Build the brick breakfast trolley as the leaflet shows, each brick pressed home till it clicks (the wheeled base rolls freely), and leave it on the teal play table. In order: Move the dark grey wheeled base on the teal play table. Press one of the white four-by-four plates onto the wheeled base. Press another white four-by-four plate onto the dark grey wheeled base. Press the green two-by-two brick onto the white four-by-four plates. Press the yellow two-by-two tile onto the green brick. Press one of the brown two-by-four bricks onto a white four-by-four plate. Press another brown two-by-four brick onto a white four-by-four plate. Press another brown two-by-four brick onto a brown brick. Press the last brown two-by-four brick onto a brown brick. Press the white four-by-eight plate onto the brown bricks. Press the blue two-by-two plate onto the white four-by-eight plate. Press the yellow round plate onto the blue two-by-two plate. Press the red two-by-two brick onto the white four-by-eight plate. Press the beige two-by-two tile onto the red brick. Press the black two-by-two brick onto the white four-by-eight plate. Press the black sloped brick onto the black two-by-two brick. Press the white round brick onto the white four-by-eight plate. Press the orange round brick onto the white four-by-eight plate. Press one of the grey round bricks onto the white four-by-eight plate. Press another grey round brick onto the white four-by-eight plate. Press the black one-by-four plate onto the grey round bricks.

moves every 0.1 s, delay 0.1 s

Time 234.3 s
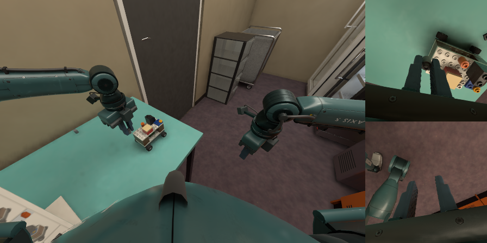C546 R556599306501600500580499560030e624537276 L448593328500600500549500587014e387525285 E497546

L524502499500509500500
L513507500
L505507500
hold
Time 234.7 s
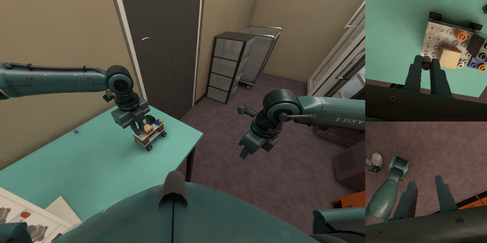C546 R556599306501600500580499560030e624537276 L457594328500600500559500581014e394525291 E497546

hold
hold
L499507499
L499514499
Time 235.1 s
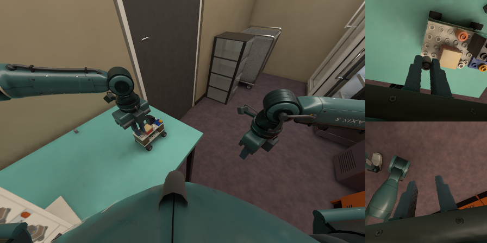C546 R556599306501600500580499560030e624537276 L457595328500600500559500581014e394525291 E497546

L499514499
L500508500
L500503500
hold
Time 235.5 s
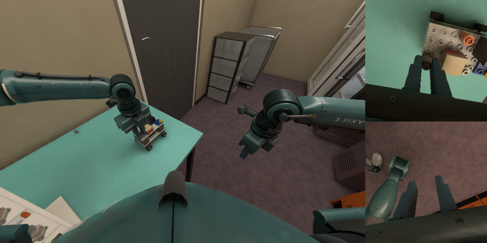C546 R556599306501600500580500560030e624537276 L457600327500600500559500581014e394527292 E497546

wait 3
L500502500
L500503500
L500504500
hold
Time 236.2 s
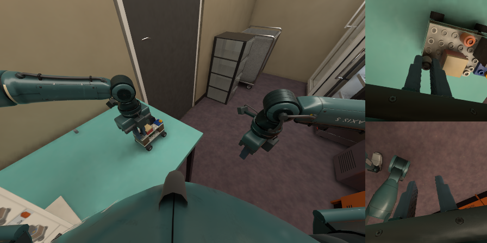C546 R556599306501600500580500560030e624537276 L457600327500600500559500581014e394528292 E497546

hold
L500501500
hold
hold
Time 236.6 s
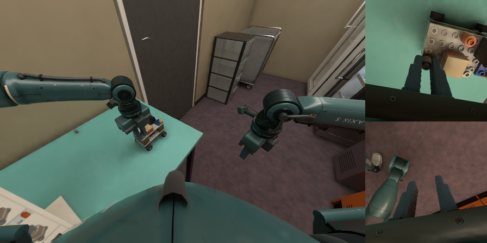C546 R556599306501600500580499560030e624537276 L457601327500600500559500581014e394528292 E497546

hold
L500503500
L500505500
hold
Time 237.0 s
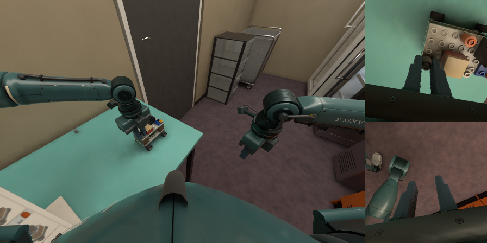C546 R556599306501600500580499560030e624537276 L457601328500600500559500581014e394528292 E497546

hold
hold
L499501500
L499500500500500500510
L499500500500500500505
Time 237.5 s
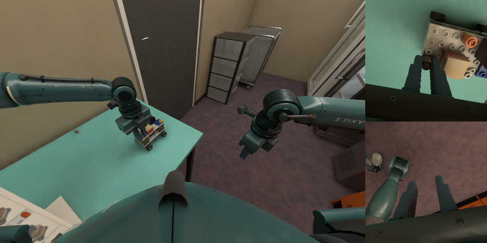C546 R556599306501600500580499560030e624537276 L457602328500600500559500581014e394528292 E497546

L500499500
hold
hold
hold
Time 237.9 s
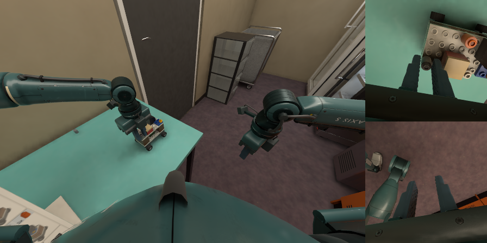C546 R556599306501600500580500560030e624537276 L457601327500600500559500581019e393528292 E497546

L500487500
L499474500500499500500e499485496
L496469501500492500500
L490471502499485499511
